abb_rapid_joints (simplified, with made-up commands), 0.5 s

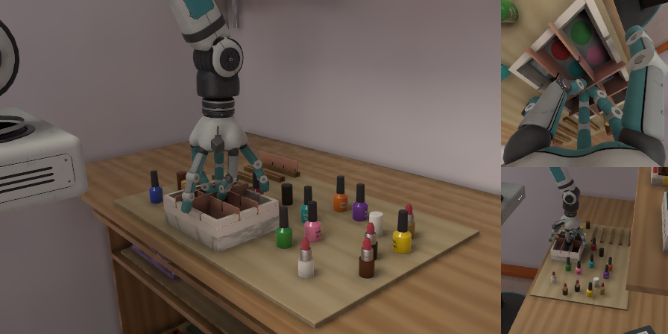R joints -4 25 128 5 30 -92, 452 39 939, -5 4 -100, -4 100 4, 2, tips 0 -8 146, 90 -29 145, 6 7 147, -6 7 147, -89 -29 145. Torso joints 766. Base. Camera -29 -738 1270, 56 78 -30, 80 -59 -5
MoveAbsJ [-4.1,25.5,127.7,4.8,29.6,-92.4], v10, fine, tool0;
g_MoveTo 2.0;
Set_thumb [0.0,-8.3,146.2];
Set_index [89.6,-29.3,144.6];
Set_middle [6.3,7.1,147.3];
Set_ring [-6.2,7.0,147.4];
Set_little [-88.9,-29.3,144.9];
Set_torso [765.6];
Set_base [0.0,0.0,0.0];

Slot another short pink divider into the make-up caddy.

MoveAbsJ [-4.1,25.8,127.6,4.9,29.4,-92.3], v10, fine, tool0;
g_MoveTo 6.0;
Set_thumb [0.0,-10.2,146.3];
Set_index [89.4,-29.2,144.7];
Set_middle [7.2,9.2,147.7];
Set_ring [-7.6,8.9,147.7];
Set_little [-89.6,-28.9,144.6];
Set_base [-0.2,-0.2,0.0];
